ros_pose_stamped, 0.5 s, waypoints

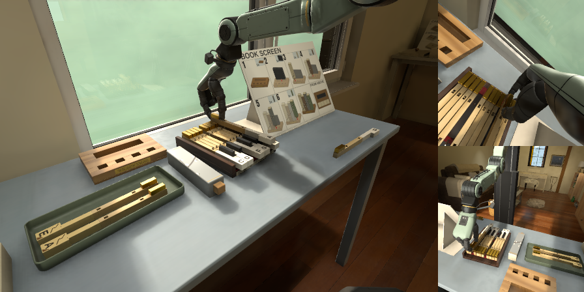R 722 -107 81, -21 6 -98, 95 -23 -22, 22, tips 19 27 149, 21 81 150, 8 54 75, -13 45 71. Base. Camera 284 521 373, 49 -73 -47, -84 -55 -3
pose: {position: {x: 0.7219, y: -0.1072, z: 0.0809}, orientation: {x: -0.781, y: -0.614, z: 0.066, w: 0.089}}
gripper: {position: 0.0221}
thumb: {thumb_x: 0.0187, thumb_y: 0.0265, thumb_z: 0.1493}
index: {index_x: 0.0206, index_y: 0.0810, index_z: 0.1502}
middle: {middle_x: 0.0084, middle_y: 0.0544, middle_z: 0.0755}
ring: {ring_x: -0.0134, ring_y: 0.0455, ring_z: 0.0711}
base: {forward: 0.0000, left: 0.0000, turn_left: 0.000}

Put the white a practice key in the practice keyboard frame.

pose: {position: {x: 0.7215, y: -0.1063, z: 0.0649}, orientation: {x: -0.781, y: -0.614, z: 0.067, w: 0.090}}
gripper: {position: 0.0069}
thumb: {thumb_x: 0.0202, thumb_y: 0.0462, thumb_z: 0.1451}
index: {index_x: 0.0239, index_y: 0.0583, index_z: 0.1434}
middle: {middle_x: 0.0084, middle_y: 0.0544, middle_z: 0.0754}
ring: {ring_x: -0.0135, ring_y: 0.0454, ring_z: 0.0712}
base: {forward: 0.0002, left: 0.0000, turn_left: 0.000}
